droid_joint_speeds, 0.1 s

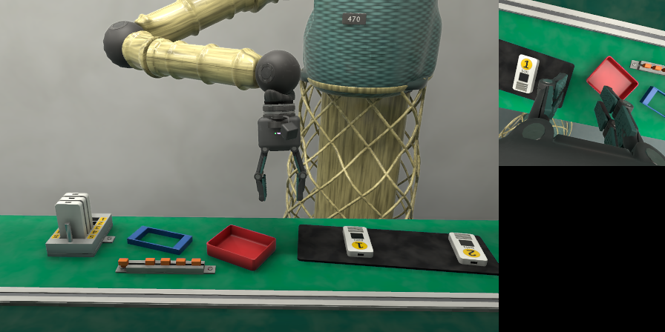R joints 65 39 96 117 59 80 60, 644 -37 877, 19 12 -98, 30 -95 -6, 60. Torso joints 748. Base. Camera 1419 215 1257, -86 -36 -37, -38 92 0

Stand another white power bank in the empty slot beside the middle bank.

[0.03, -0.59, 0.00, -0.39, 0.40, 0.39, 0.21, 0.46, 0.007, 0.000, 0.000, 0.00]
